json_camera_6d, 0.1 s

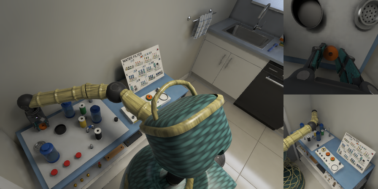R -640 195 1018, -11 67 73, -77 41 -49, 41. Camera 986, 11 -67 -73
{"arm": {"position": [-0.640, 0.195, 1.018], "rotation": [0.633, 0.615, -0.470, -0.766, 0.411, -0.494], "gripper": 0.041}}

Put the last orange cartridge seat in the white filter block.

{"arm": {"position": [-0.639, 0.190, 1.012], "rotation": [0.633, 0.615, -0.470, -0.766, 0.411, -0.494], "gripper": 0.029}}
